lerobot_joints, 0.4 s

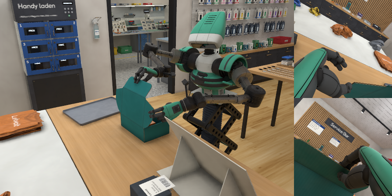R joints 118 26 -108 108 9 -78 105, 629 1 298, 82 1 -57, 57 0 82, 0, tips 16 42 123, 24 54 126, 6 54 127, -9 40 60, -21 40 55. L joints 72 59 -59 82 99 -28 49, 691 241 216, 31 -86 -41, -94 -34 0, 38, tips 15 -21 124, 23 -73 125, 6 -73 125, -10 -40 66, -22 -40 60. Torso joints 220. Base. Camera 1343 1132 706, -53 -77 -35, -82 57 -2
{"right_j1.pos": 117.8, "right_j2.pos": 25.6, "right_j3.pos": -108.4, "right_j4.pos": 107.8, "right_j5.pos": 8.7, "right_j6.pos": -78.1, "right_j7.pos": 105.2, "right_grip.pos": 0, "right_thumb_x.pos": 15.6, "right_thumb_y.pos": 42.3, "right_thumb_z.pos": 122.6, "right_index_x.pos": 24.3, "right_index_y.pos": 54.4, "right_index_z.pos": 126.4, "right_middle_x.pos": 5.6, "right_middle_y.pos": 54.3, "right_middle_z.pos": 126.6, "right_ring_x.pos": -9.4, "right_ring_y.pos": 39.9, "right_ring_z.pos": 60.2, "right_little_x.pos": -21.1, "right_little_y.pos": 39.5, "right_little_z.pos": 54.8, "left_j1.pos": 72.4, "left_j2.pos": 58.8, "left_j3.pos": -58.8, "left_j4.pos": 82.2, "left_j5.pos": 99.4, "left_j6.pos": -27.9, "left_j7.pos": 49.5, "left_grip.pos": 39, "left_thumb_x.pos": 14.8, "left_thumb_y.pos": -20.5, "left_thumb_z.pos": 124.3, "left_index_x.pos": 23.4, "left_index_y.pos": -73.1, "left_index_z.pos": 125.1, "left_middle_x.pos": 6.5, "left_middle_y.pos": -73.0, "left_middle_z.pos": 125.1, "left_ring_x.pos": -9.9, "left_ring_y.pos": -40.1, "left_ring_z.pos": 66.2, "left_little_x.pos": -21.6, "left_little_y.pos": -39.5, "left_little_z.pos": 59.6, "t1.pos": 220.3, "forward.pos": 0.0, "left.pos": 0.0, "turn_left.pos": 0.0}

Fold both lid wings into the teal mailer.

{"right_j1.pos": 106.9, "right_j2.pos": 18.7, "right_j3.pos": -121.3, "right_j4.pos": 101.0, "right_j5.pos": -23.1, "right_j6.pos": -92.5, "right_j7.pos": 121.2, "right_grip.pos": 0, "right_thumb_x.pos": 16.5, "right_thumb_y.pos": 53.4, "right_thumb_z.pos": 118.4, "right_index_x.pos": 21.6, "right_index_y.pos": 44.2, "right_index_z.pos": 122.7, "right_middle_x.pos": 5.4, "right_middle_y.pos": 44.9, "right_middle_z.pos": 121.8, "right_ring_x.pos": -10.0, "right_ring_y.pos": 40.4, "right_ring_z.pos": 57.4, "right_little_x.pos": -21.1, "right_little_y.pos": 40.7, "right_little_z.pos": 52.6, "left_j1.pos": 72.3, "left_j2.pos": 58.5, "left_j3.pos": -58.8, "left_j4.pos": 81.9, "left_j5.pos": 99.5, "left_j6.pos": -27.9, "left_j7.pos": 49.1, "left_grip.pos": 39, "left_thumb_x.pos": 14.9, "left_thumb_y.pos": -20.4, "left_thumb_z.pos": 124.3, "left_index_x.pos": 23.4, "left_index_y.pos": -72.8, "left_index_z.pos": 125.5, "left_middle_x.pos": 6.5, "left_middle_y.pos": -73.0, "left_middle_z.pos": 125.1, "left_ring_x.pos": -9.7, "left_ring_y.pos": -40.2, "left_ring_z.pos": 66.6, "left_little_x.pos": -21.4, "left_little_y.pos": -39.6, "left_little_z.pos": 59.7, "t1.pos": 221.5, "forward.pos": -0.1, "left.pos": 0.0, "turn_left.pos": 0.0}
